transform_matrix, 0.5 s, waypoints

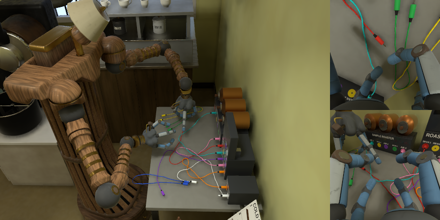R 480 80 147, 69 71 -18, 42 -58 -70, 76, tips 0 -48 179, 48 0 179, 0 48 179, -48 0 179. L 515 325 78, 0 0 -100, -98 -19 0, 23, tips 0 21 163, 146 0 157, 0 -22 163, -146 0 157. Base. Camera 882 -1048 1328, -27 72 -64, 95 32 -5
right matrix: 0.594 0.420 0.686 0.480 -0.402 -0.584 0.706 0.080 0.697 -0.695 -0.178 0.147; gripper: 0.076; thumb: 0.000 -0.048 0.179; index: 0.048 0.000 0.179; middle: 0.000 0.048 0.179; ring: -0.048 0.000 0.179
left matrix: 0.189 -0.982 0.000 0.515 -0.982 -0.189 0.002 0.325 -0.002 0.000 -1.000 0.078; gripper: 0.023; thumb: 0.000 0.021 0.163; index: 0.146 0.000 0.157; middle: 0.000 -0.022 0.163; ring: -0.146 0.000 0.157
base: 0.000 0.000 0.000

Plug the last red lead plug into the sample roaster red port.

right matrix: 0.594 0.420 0.686 0.480 -0.403 -0.583 0.706 0.081 0.697 -0.695 -0.176 0.147
left matrix: 0.144 -0.990 0.003 0.506 -0.990 -0.144 -0.006 0.300 0.006 -0.002 -1.000 0.019; gripper: 0.024; ring: -0.146 0.000 0.158
